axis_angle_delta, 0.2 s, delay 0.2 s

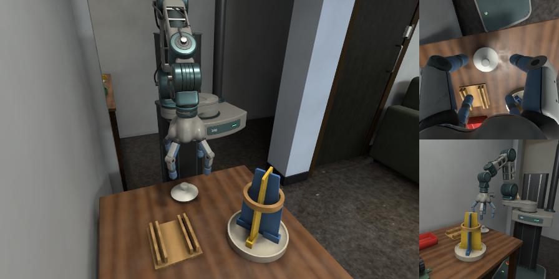R 365 -249 139, 0 0 -100, 92 40 0, 119, tips 0 -69 157, 69 0 158, 0 69 158, -68 0 158. Base. Camera 896 -535 535, -73 50 -46, 56 83 3

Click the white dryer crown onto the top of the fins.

position: -1.7 -0.6 -6.2; rotation: -0.74 0.03 -0.67 0.2; gripper: 11.9; thumb: 0.0 0.0 0.0; index: 0.0 0.0 0.0; middle: 0.0 0.0 0.0; ring: 0.0 0.0 0.0
base: 0.0 0.0 0.0
